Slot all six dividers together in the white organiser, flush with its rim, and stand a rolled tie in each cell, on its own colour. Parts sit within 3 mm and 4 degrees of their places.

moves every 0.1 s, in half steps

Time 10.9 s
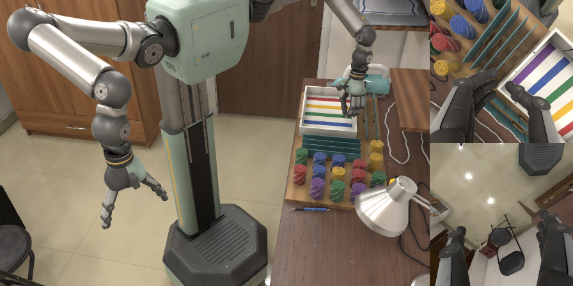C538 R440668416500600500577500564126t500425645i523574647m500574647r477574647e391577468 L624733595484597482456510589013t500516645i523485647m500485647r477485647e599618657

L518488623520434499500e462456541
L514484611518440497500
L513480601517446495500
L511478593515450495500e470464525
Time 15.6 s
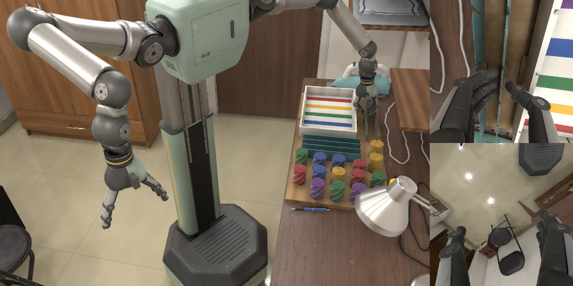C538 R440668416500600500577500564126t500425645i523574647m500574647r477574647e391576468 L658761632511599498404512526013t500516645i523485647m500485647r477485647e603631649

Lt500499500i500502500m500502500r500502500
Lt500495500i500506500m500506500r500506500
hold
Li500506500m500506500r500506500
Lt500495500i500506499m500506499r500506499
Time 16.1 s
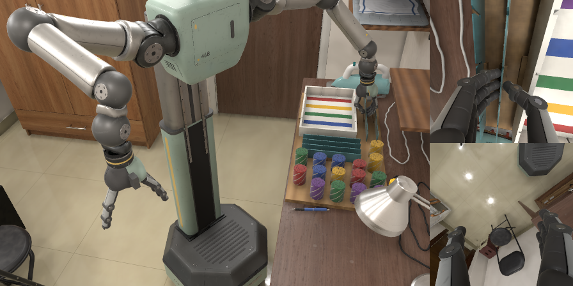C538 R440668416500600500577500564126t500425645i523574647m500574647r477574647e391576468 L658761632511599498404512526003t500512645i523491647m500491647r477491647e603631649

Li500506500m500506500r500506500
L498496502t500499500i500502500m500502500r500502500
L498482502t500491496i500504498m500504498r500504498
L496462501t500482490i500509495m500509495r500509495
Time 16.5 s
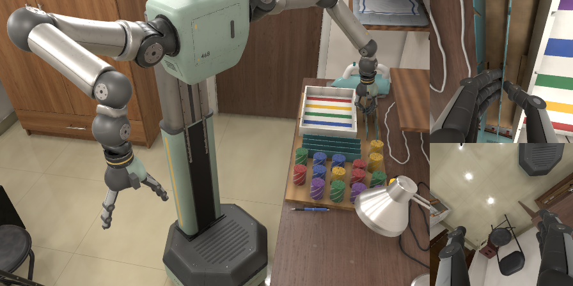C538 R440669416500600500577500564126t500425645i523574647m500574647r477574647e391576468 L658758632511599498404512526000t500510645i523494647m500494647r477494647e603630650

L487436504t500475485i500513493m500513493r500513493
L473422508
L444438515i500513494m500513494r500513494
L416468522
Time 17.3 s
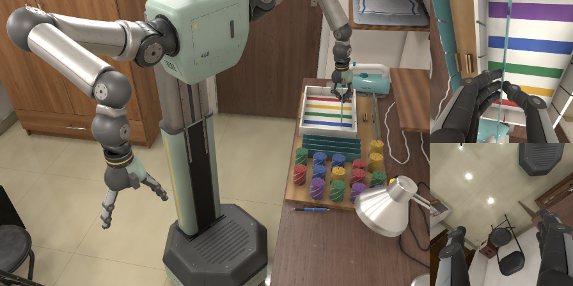C538 R440668416500600500577500564126t500425645i523574647m500574647r477574647e391576468 L629745640512599497404512526000t500509644i523494646m500494646r477494646e592608665

L401500528
L405500526500500500500
L428498520
L452498514
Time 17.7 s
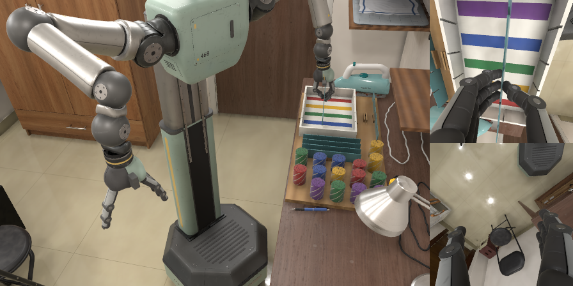C538 R440669416500600500577500564126t500425645i523574647m500574647r477574647e391576468 L611744645512599497404513526000t500509644i523494646m500494646r477494646e587601668

L477500508
L492500503
hold
hold
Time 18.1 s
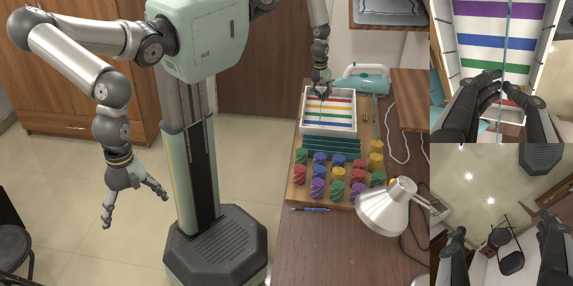C538 R440669416500600500577500564126t500425645i523574647m500574647r477574647e391576468 L609745646512599497404512526000t500509644i523494646m500494646r477494646e587601668

hold
L498508500
L500518500500500502500
L500522500
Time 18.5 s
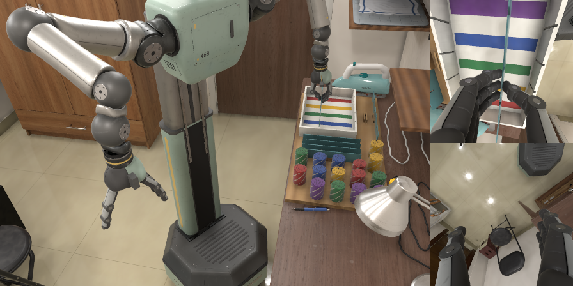C538 R440669416500600500577500564126t500425645i523574647m500574647r477574647e391576468 L610747646511599498404511526000t500509644i523494646m500494646r477494646e588602668

L500518502
L498510502
hold
hold
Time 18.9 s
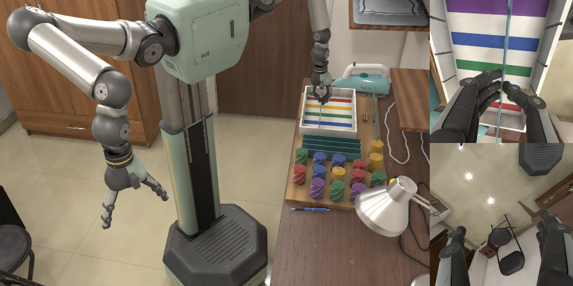C538 R440668416500600500577500564126t500425645i523574647m500574647r477574647e391576468 L610749646511599498404511526000t500509644i523494646m500494646r477494646e589605667

L498508500503500506500t500479488i500512494m500512494r500512494
L500518500504500510500t500481490i500511495m500511495r500511495
L500524500501500508500t500482491i500510496m500510496r500510496
L498524500501500504500t500483492
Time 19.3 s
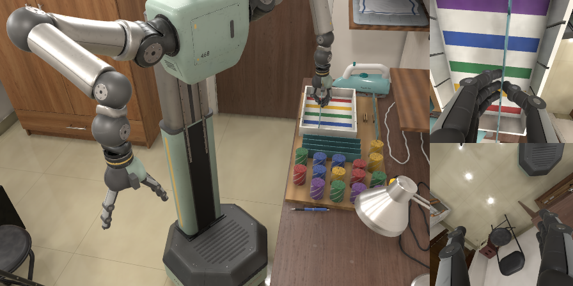C538 R440669416500600500577500564126t500425645i523574647m500574647r477574647e391576468 L610753646506600499404506526000t500509644i523494646m500494646r477494646e592608665

L498526500t500484492i500509496m500509496r500509496
L498526502500500502500t500485493
L498524502
L498522502
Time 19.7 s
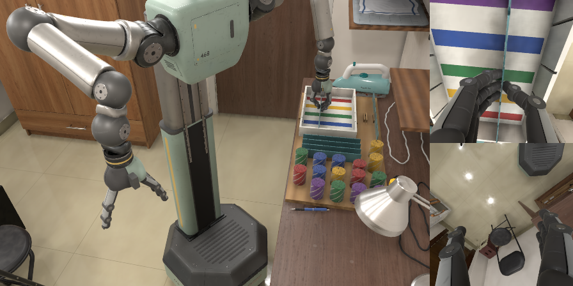C538 R440669416500600500577500564126t500425645i523574647m500574647r477574647e391576468 L609759646505600499404505526000t500509644i523494646m500494646r477494646e594613663

L498512500
L498504500t500486493i500508497m500508497r500508497
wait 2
L498502500
Lt500489495i500506497m500506497r500506497
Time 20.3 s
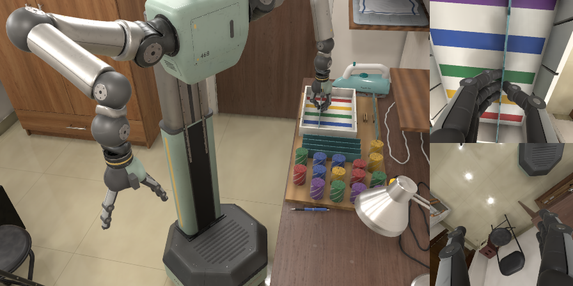C538 R440669416500600500577500564126t500425645i523574647m500574647r477574647e391576468 L609759646505600499403505526000t500509644i523494647m500494647r477494647e595614663

L498500500t500496498i500502499m500502499r500502499
Lt500501500i500499500m500499500r500499500
hold
Lt500501500i500499500m500499500r500499500
Lt500501500i500499500m500499500r500499500
L500500500t500503500i500497500m500497500r500497500
Lt500507500i500493500m500493500r500493500
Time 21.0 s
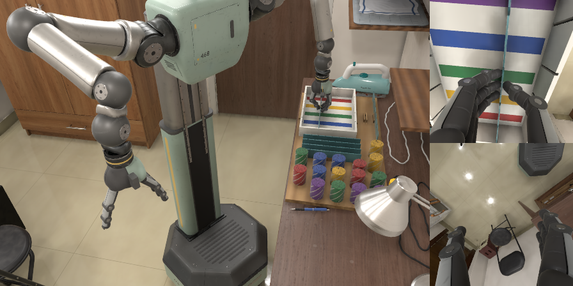C538 R440669416500600500577500564126t500425645i523574647m500574647r477574647e391576468 L609760646505600499404505526003t500512645i523491647m500491647r477491647e595614663

hold
Lt500504500
Lt500501500
hold
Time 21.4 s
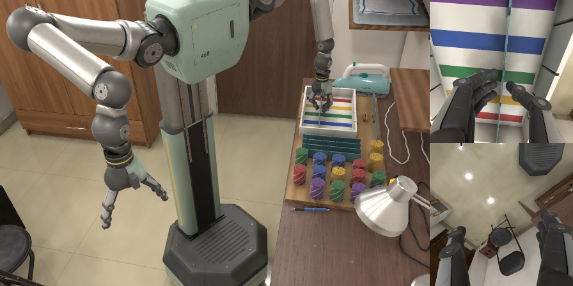C538 R440668416500600500577500564126t500425645i523574647m500574647r477574647e391576468 L610760645505600499404505526014t500517645i523485647m500485647r477485647e595614662

L498496502
L498480502
L504464499
L537462490500500498500
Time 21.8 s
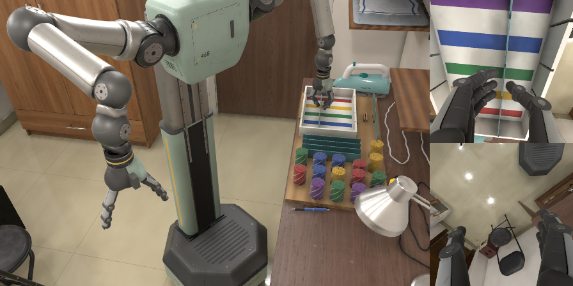C538 R440668416500600500577500564126t500425645i523574647m500574647r477574647e391576468 L611755645505600499404505526014t500517645i523485647m500485647r477485647e593611664

L572470480
L593482477500500498500
L599492474499500496500
L601494473
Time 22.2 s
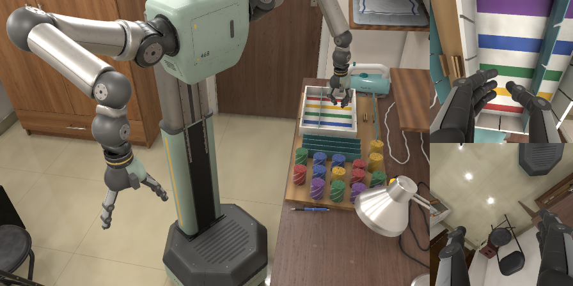C538 R440669416500600500577500564126t500425645i523574647m500574647r477574647e391576468 L631752639507600499404507526014t500517645i523485647m500485647r477485647e595612662

L599494474499500496500
L599494474499500496500
L599494474499500496500
L599494474499500496500
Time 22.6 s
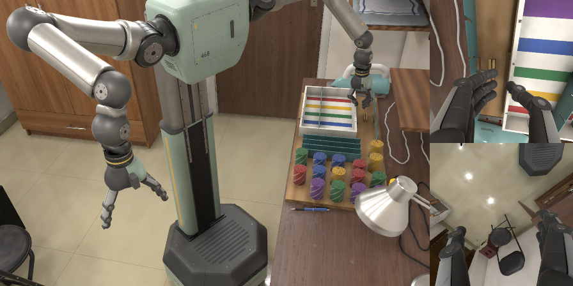C538 R440668416500600500577500564126t500425645i523574647m500574647r477574647e391576468 L654751634509600498404509526014t500517645i523485647m500485647r477485647e600621656

L593494477499500496500
L574494482499500496500
L548496486
L521496494
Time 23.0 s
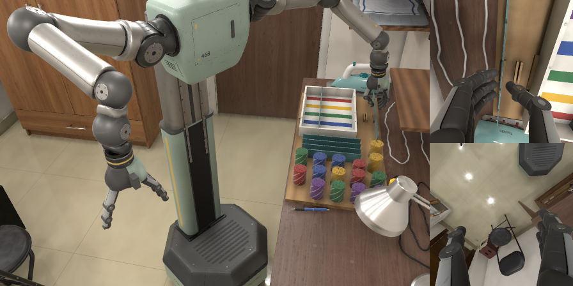C538 R440669416500600500577500564126t500425645i523574647m500574647r477574647e391576468 L668750630511599498404511526014t500517645i523485647m500485647r477485647e604629648

L504496499
hold
hold
hold
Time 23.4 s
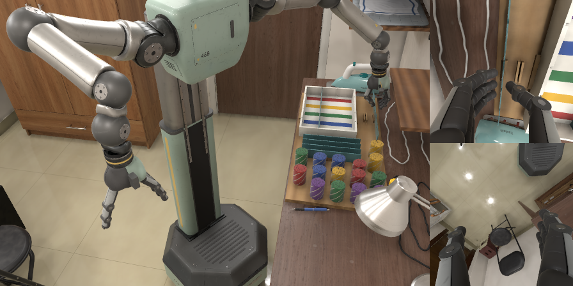C538 R440668416500600500577500564126t500425645i523574647m500574647r477574647e391576468 L668750630511599498404511526014t500517645i523485647m500485647r477485647e605629647

hold
L500510500
L498522500
L498532500
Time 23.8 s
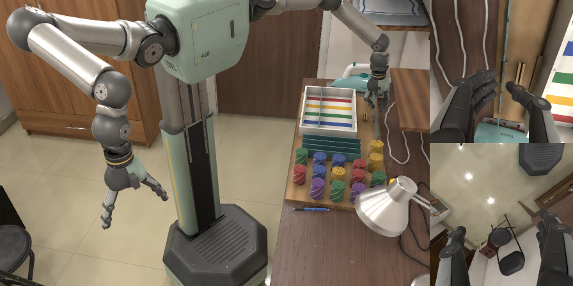C538 R440668416500600500577500564126t500425645i523574647m500574647r477574647e391576468 L669753630511599498404511526014t500517645i523485647m500485647r477485647e605631646

L498536502
L498534502
L498526500
L498514500
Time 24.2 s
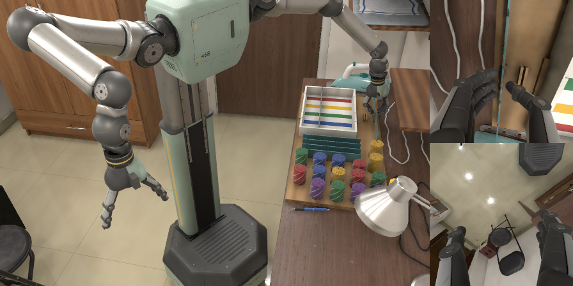C538 R440668416500600500577500564126t500425645i523574647m500574647r477574647e391576468 L669760630511599498404511526014t500517645i523485647m500485647r477485647e606636642

hold
L498500500
Lt500499501i500502500m500502500r500502500
L498498500t500496501i500506500m500506500r500506500
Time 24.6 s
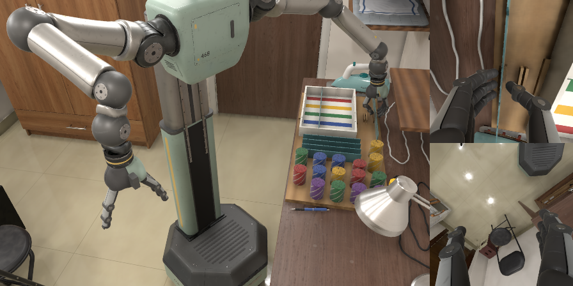C538 R440668416500600500577500564126t500425645i523574647m500574647r477574647e391576468 L669761630511599498404511526013t500517645i523486647m500486647r477486647e606637642

Lt500495500
Lt500494500i500506500m500506500r500506500
Lt500494500i500506500m500506500r500506500
Lt500495500i500506500m500506500r500506500
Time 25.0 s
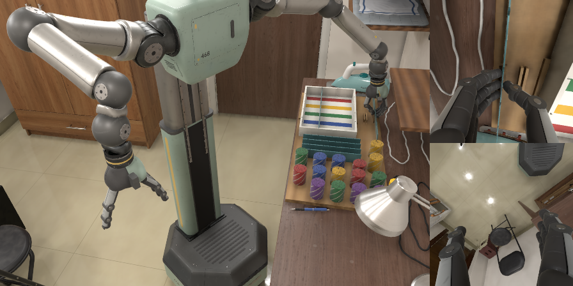C538 R440668416500600500577500564126t500425645i523574647m500574647r477574647e391576468 L669761630511599498404511526001t500511645i523492647m500492647r477492647e606637642

L498494500t500494500
L498480500t500491495i500505497m500505497r500505497
L494462503t500481489i500510494m500510494r500509494
L477440508t500474483i500514492m500514492r500513492
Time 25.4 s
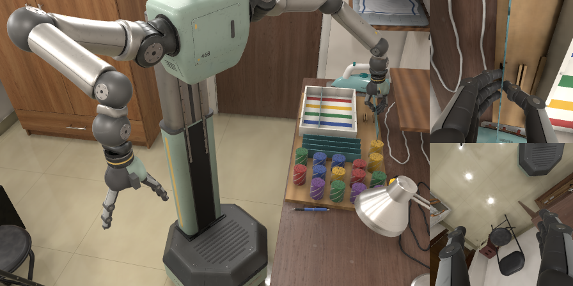C538 R440668416500600500577500564126t500425645i523574647m500574647r477574647e391576468 L668755630511599498404511526000t500509645i523494646m500494647r477494646e605634644

L455430511t500476485i500513493m500513493
L432442519i500513494m500514494r500514494
L413464524
Re506500497 L403484526i500514494e464446551
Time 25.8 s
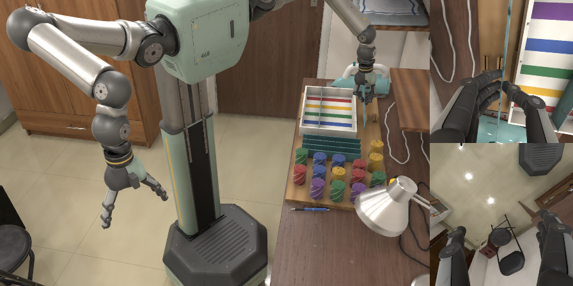C538 R440668416500600500577500564126t500425645i523574647m500574647r477574647e391576468 L652745634512599498404512526000t500508644i523494646m500494647r477494646e599618657

L401494526498500498500
L403498524
L405500526
L426500520
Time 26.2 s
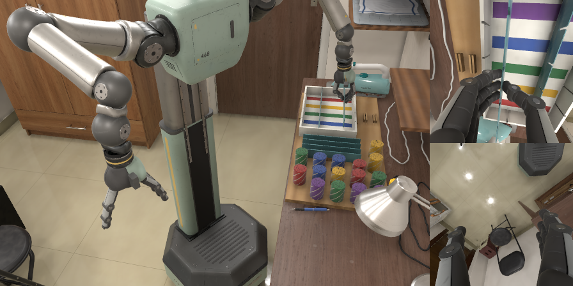C538 R440668416500600500577500564126t500425645i523574647m500574647r477574647e391576468 L632745640512599497404513526000t500509644i523494647m500494647r477494646e592609665

L452498514
L475498506
hold
hold
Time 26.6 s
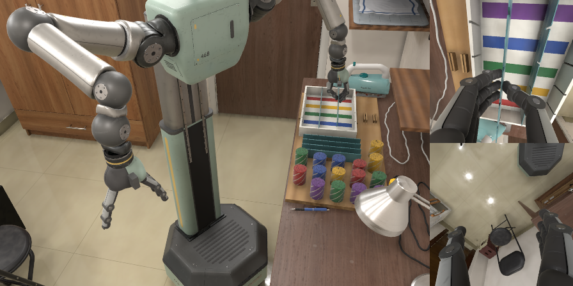C538 R440669416500600500577500564126t500425645i523574647m500574647r477574647e391576468 L627745641512599497404513526000t500509644i523494647m500494647r477494646e590606666

L500500502
hold
hold
L498502502501500506500
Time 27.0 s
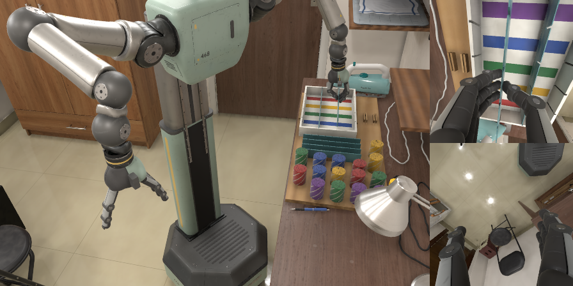C538 R440668416500600500577500564126t500425645i523574647m500574647r477574647e391576468 L627745641511599497404512526000t500509644i523494647m500494647r477494646e590607666

L500506502502500510500
L502512500501500508500
L502516500
L500518500
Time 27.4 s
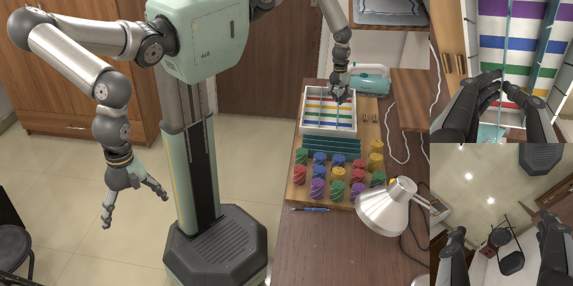C538 R440669416500600500577500564126t500425645i523574647m500574647r477574647e391576468 L628748641507600498404507526000t500509644i523494647m500494647r477494646e592609665

L498514502
hold
L498500502
hold
hold
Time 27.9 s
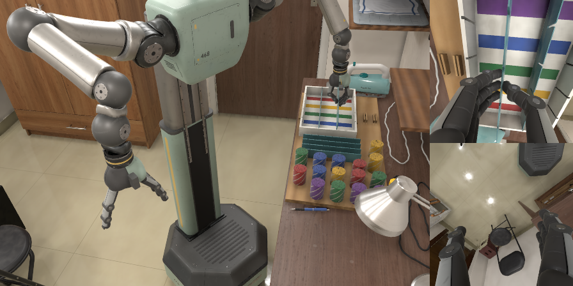C538 R440669416500600500577500564126t500425645i523574647m500574647r477574647e391576468 L628750641507600498404507526000t500509644i523494647m500494647r477494646e593611664

L498508502500500502500t500480489i500513494m500513494r500512495
L496518501t500481490i500512494m500512494r500511495
L496524503500500502500t500483492i500511495m500511495
L498526500500500502500t500484492i500510495m500510495r500510496
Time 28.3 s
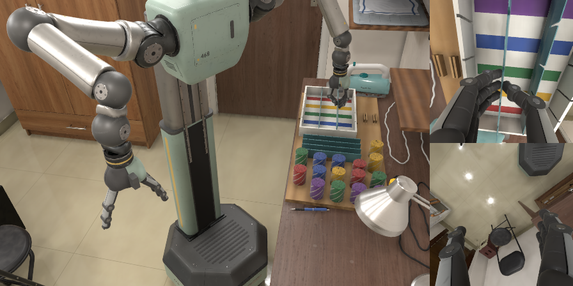C538 R440669416500600500577500564126t500425645i523574647m500574647r477574647e391576468 L628753641505600498404506526000t500509644i523494647m500494647r477494646e595613662

L498526502r500509496
L498526500t500484492
L498524500i500509496m500509496
L498520500500500502500t500485493
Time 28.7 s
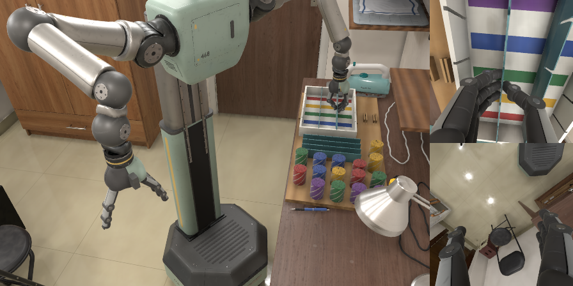C538 R440669416500600500577500564126t500425645i523574647m500574647r477574647e391576468 L628759641505600498404505526000t500509645i523494647m500494646r477494647e597618660

L498510502
hold
Lr500508497
hold
hold
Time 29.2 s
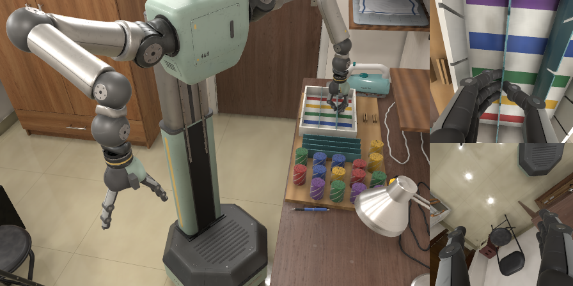C538 R440669416500600500577500564126t500425645i523574647m500574647r477574647e391576468 L628760641504600499403504526000t500509645i523494647m500494646r477494647e598619659

hold
L498500500t500489495i500507497m500507497r500506497
Lt500496498i500502499m500502499r500502499
Lt500501500i500499500m500499500r500499500
hold
Lt500501500i500499500m500499500r500499500
Li500499500m500499500r500499500
Lt500503500i500497500m500497500r500497500
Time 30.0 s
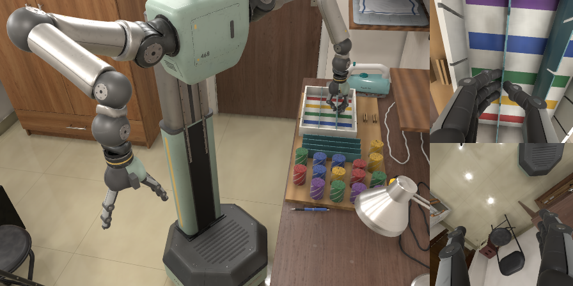C538 R440669416500600500577500564126t500425645i523574647m500574647r477574647e391576468 L628760641504600499403504526002t500511645i523492647m500492647r477492647e598619659

Lt500507500i500493500m500493500r500493500
hold
Lt500504500
Lt500501500
hold
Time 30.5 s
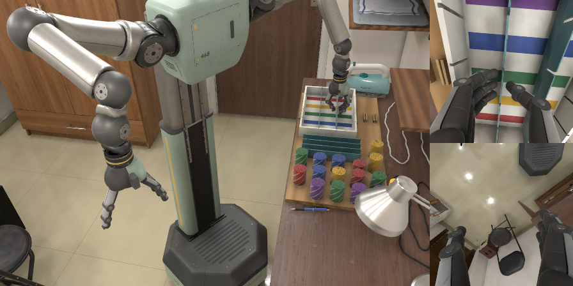C538 R440668416500600500577500564126t500425645i523574647m500574647r477574647e391576468 L628760641504600498403504526014t500517645i523485647m500485647r477485647e598619659

L498496502
L498480502
L498462498500502500500
L490462486500514498500
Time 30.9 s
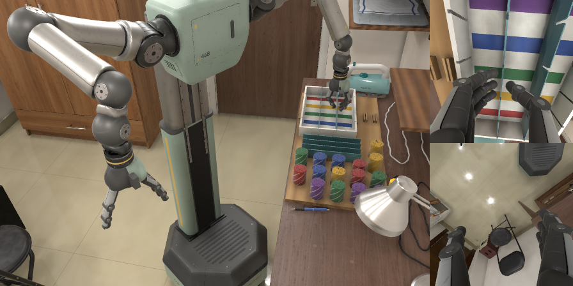C538 R440668416500600500577500564126t500425645i523574647m500574647r477574647e391576468 L628755640504600498404505528014t500517645i523485647m500485647r477485647e596616661

L481474471500526498500
L478484463500532498500
R498500500 L477492459500536498500
L477494461500536500500
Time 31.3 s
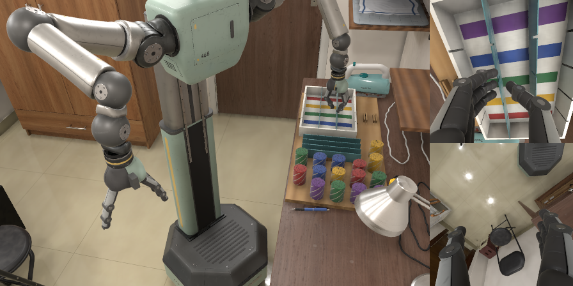C538 R440669416500600500577500564126t500425645i523574647m500574647r477574647e391576468 L623752632505600497414506551014t500517645i523485647m500485647r477485647e595613662

L477496461498536500500
L477496461498536498500
L475496461500536498500
L475496461500536498500
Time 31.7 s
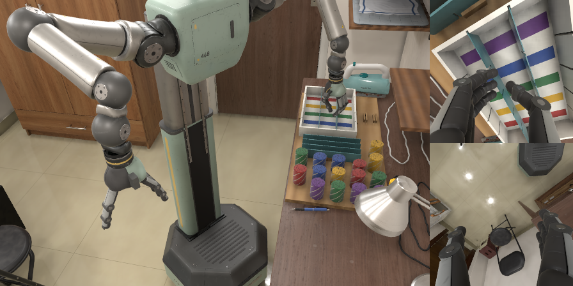C538 R440669416500600500577500564126t500425645i523574647m500574647r477574647e391576468 L618751623505600495431507572014t500517645i523485647m500485647r477485647e596614661

L477498461498536498500
L477498461498534500500
L477496461498534500500
L477496461498536500500
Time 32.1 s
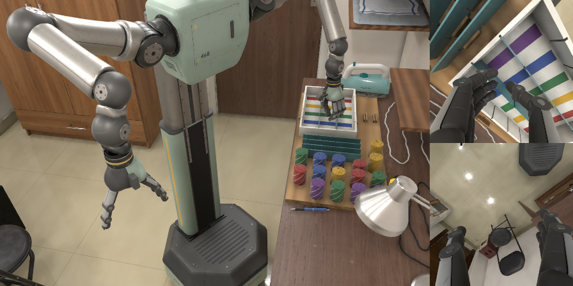C538 R440669416500600500577500564126t500425645i523574647m500574647r477574647e391576468 L613751614503600492453508588014t500517645i523485647m500485647r477485647e597616660

L477498461498536498500
L475498461498536498500
L477496461500536500500
L477496461500534500500
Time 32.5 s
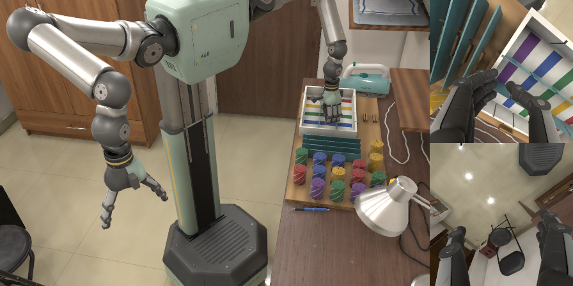C538 R440669416500600500577500564126t500425645i523574647m500574647r477574647e391576468 L608750605501600491479509597014t500517645i523485647m500485647r477485647e598618658

L477498461498534500500
L478498463498536500500
L477496459498536500500
L477496461498534500500
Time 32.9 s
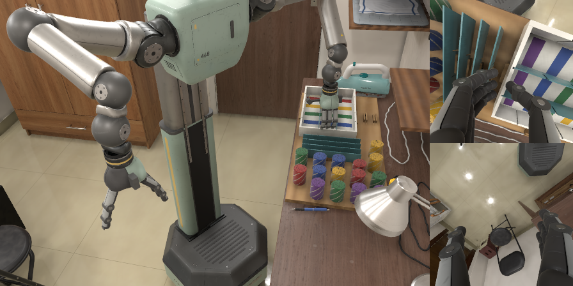C538 R440669416500600500577500564126t500425645i523574647m500574647r477574647e391576468 L604750597498599489506511599014t500517645i523485647m500485647r477485647e600622655

L480498463498534500500
L483498468498530500500
L486498476498522500500
L490498487500512500500
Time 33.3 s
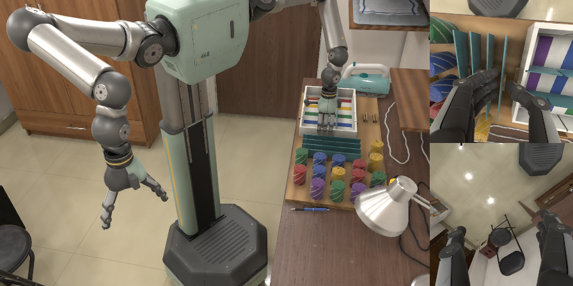C538 R440669415500600500577500564126t500425645i523574647m500574647r477574647e391576468 L600750590496599489525512596014t500517645i523485647m500485647r477485647e602625653

hold
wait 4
L500500502
hold
hold
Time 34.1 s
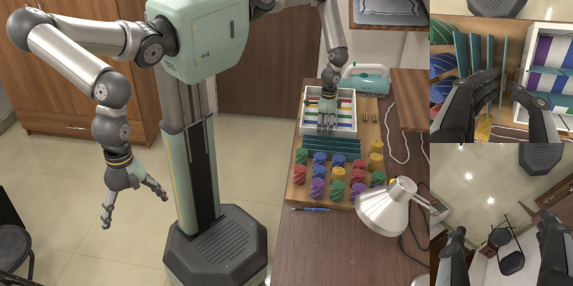C538 R440669416500600500577500564126t500425645i523574647m500574647r477574647e391576468 L600750590496599489526512596014t500517645i523485647m500485647r477485647e602625652

hold
L514506498
L531514493498500498500
L539526490
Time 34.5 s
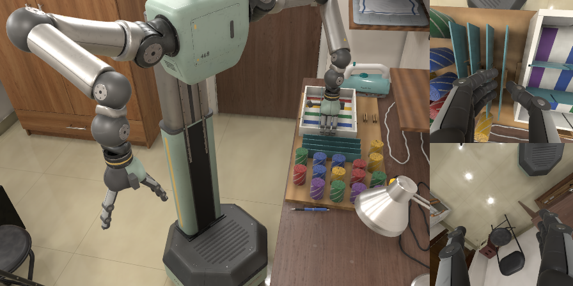C538 R440669416500600500577500564126t500425645i523574647m500574647r477574647e391576468 L605752589497599488526512596014t500517645i523485647m500485647r477485647e603627651

L535536492
L522538496e510524476
L506532499e509516480
L500518500500500498500
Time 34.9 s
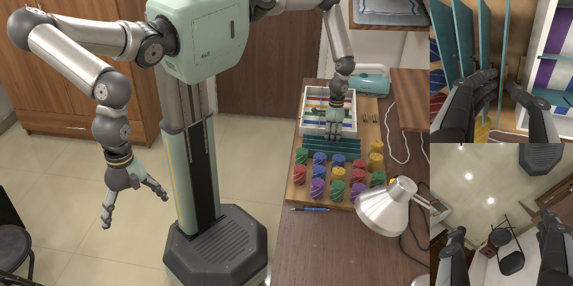C538 R440669415500600500577500564126t500425645i523574647m500574647r477574647e391576468 L609760588496599488526512596014t500517645i523485647m500485647r477485647e605631647

L498508502
hold
hold
Lt500498500i500503500m500502500r500502500
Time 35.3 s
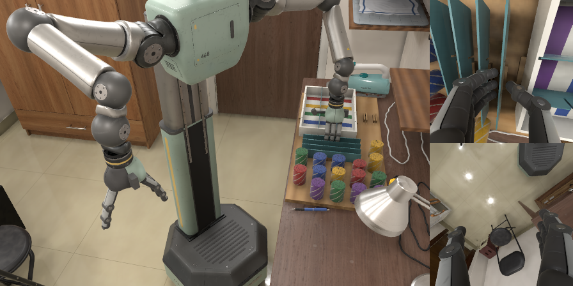C538 R440669416500600500577500564126t500425645i523574647m500574647r477574647e391576468 L609761588497599488526512596014t500517645i523485647m500485647r477485647e605632646

Lt500495500i500506500m500506500r500506500
Lt500495500
Lt500495500i500506500m500506500r500506500
Lt500495500i500506500m500506500r500506500
